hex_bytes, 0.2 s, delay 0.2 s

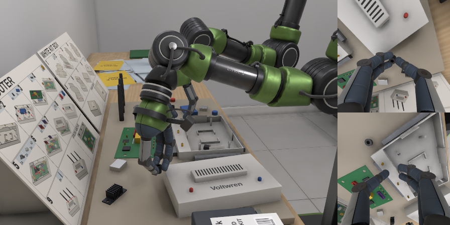R 30 357 873, 11 99 -6, 93 -12 -34, 19, tips 0 -19 145, 12 17 146, -12 18 147. L -29 355 575, 4 100 7, -48 8 -87, 3, tips 0 11 145, 12 -10 147, -12 -10 147. Base. Camera 435, -1 38 93, 100 1 0

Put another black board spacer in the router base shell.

8E578986980B8226E6D878008008008008008008008008008195C98267FB82BA2AFFF800800800800800800800800800800800800
